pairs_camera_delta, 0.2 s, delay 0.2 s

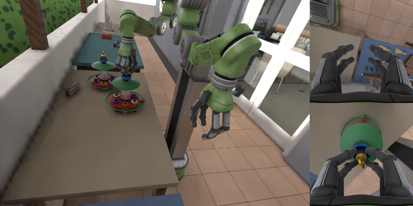R -154 -174 922, -13 83 54, 64 -35 69, 18, tips 18 -17 147, 18 17 147, -18 18 146, -18 -17 147. L 154 78 521, -14 83 54, 38 55 -74, 36, tips 18 26 147, 18 -26 147, -18 -26 147, -18 26 147. Base. Camera 611, 13 -83 -54

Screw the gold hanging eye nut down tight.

R: position x=+0 y=+0 z=-1 rotation rx=+6.4 ry=-40.1 rz=-26.1 grip=+1 thumb thumb_x=+0 thumb_y=+0 thumb_z=+0 index index_x=+0 index_y=+0 index_z=+0 middle middle_x=+0 middle_y=+0 middle_z=+0 ring ring_x=+0 ring_y=+0 ring_z=+0 | L: position x=+0 y=+0 z=+0 thumb thumb_x=+0 thumb_y=+0 thumb_z=+0 index index_x=+0 index_y=+0 index_z=+0 middle middle_x=+0 middle_y=+0 middle_z=+0 ring ring_x=+0 ring_y=+0 ring_z=+0 | base forward=+0 left=+0 turn_left=+0.0
